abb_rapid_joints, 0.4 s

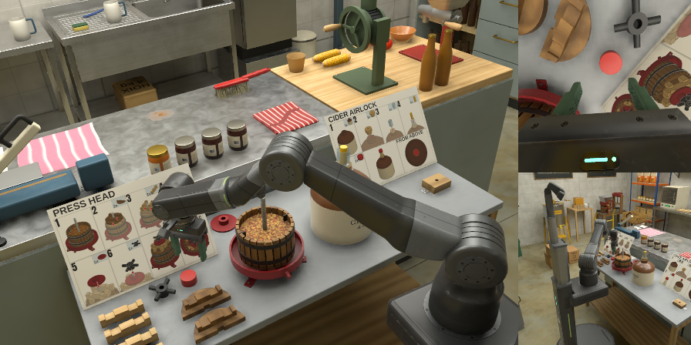R joints -47 74 37 0 70 93, 599 481 863, -1 0 -100, 72 70 -1, 72. Torso joints 510. Base. Camera -474 692 1828, 77 -32 -55, -42 -90 -7
MoveAbsJ [-46.9,73.5,36.7,0.1,70.0,92.8], vmax, fine, tool0;
g_MoveTo 71.7;
Set_torso [509.8];
Set_base [0.0,0.0,0.0];

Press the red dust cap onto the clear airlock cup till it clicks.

MoveAbsJ [-48.0,79.2,32.2,-0.1,68.3,96.0], vmax, fine, tool0;
Set_base [-0.1,0.2,0.0];
